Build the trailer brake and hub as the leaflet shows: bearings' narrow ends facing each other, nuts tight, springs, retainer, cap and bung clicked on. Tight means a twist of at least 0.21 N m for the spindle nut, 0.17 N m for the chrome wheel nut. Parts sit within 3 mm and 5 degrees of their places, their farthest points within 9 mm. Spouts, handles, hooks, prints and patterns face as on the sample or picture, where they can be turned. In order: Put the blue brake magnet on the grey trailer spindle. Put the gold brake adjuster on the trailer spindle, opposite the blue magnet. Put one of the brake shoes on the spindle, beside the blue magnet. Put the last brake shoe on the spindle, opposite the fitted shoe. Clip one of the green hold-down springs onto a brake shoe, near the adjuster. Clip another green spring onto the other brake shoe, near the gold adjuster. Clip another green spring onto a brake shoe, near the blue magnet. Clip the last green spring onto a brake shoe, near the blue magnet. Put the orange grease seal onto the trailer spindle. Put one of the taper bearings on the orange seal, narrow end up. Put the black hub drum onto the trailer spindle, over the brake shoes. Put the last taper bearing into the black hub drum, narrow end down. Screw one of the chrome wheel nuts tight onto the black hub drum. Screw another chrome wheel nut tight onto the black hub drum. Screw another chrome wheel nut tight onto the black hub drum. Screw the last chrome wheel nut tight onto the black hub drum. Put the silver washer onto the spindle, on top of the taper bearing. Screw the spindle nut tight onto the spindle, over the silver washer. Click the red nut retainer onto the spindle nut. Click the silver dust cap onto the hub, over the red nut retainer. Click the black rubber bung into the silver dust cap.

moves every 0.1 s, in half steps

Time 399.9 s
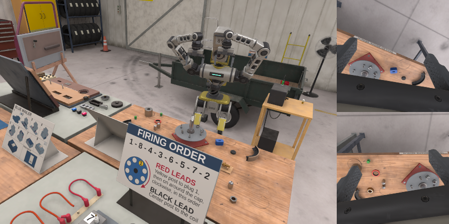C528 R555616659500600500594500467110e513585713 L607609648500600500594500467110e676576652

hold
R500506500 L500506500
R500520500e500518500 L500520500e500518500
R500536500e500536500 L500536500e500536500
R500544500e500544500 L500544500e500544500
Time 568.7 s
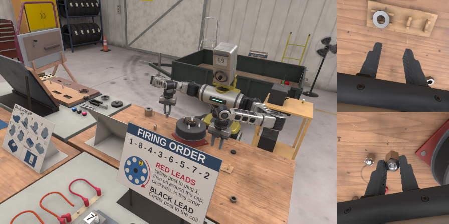C528 R510683585499600500598500479021e483648652 L577682494500600500583500444036e649638496

R582448472500464500500e485460424
R585454470500464500500e493452415
R586458471500462498500
R588460471500462498500
R591462469500462498500
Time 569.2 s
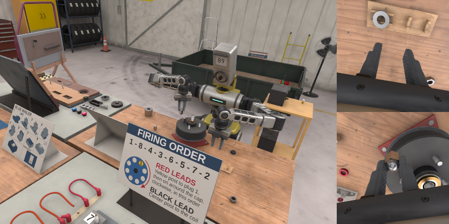C528 R534671577499600500599501515021e482636627 L577682494500600500583500444036e649638496

R591466469500462500500e526452401
R589474469500462500500e535452407
R574488475500466498500
R552506483500476498500
R528514491498488500500
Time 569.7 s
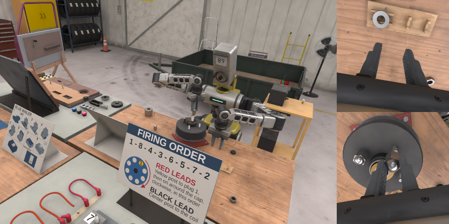C528 R553668571499600500590501543021e490626604 L577682494500600500583500444036e649638496

R511514496498496500500
R502508498
hold
hold
R500502500500494500500
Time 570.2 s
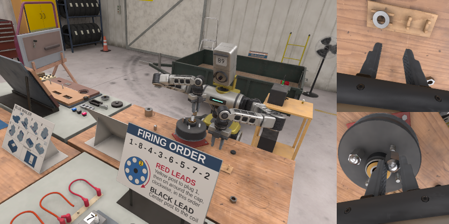C528 R554669571500600499590501544021e491627602 L577682494500600500583501444036e649638496

R500504500500488500500
R500504500500480500500
R498504502500472500500
R498506502500468500500
R500508500500466500500e499510496
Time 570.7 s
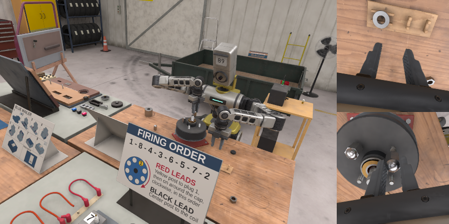C528 R554671571500600499577501564021e490630601 L577682494500600500583501444036e649638496

R500508500500466500500e499510496
R500508500500466500500e499512494
R500506500500472500500e499512494
R500508500500482500500
R500510500500490500500
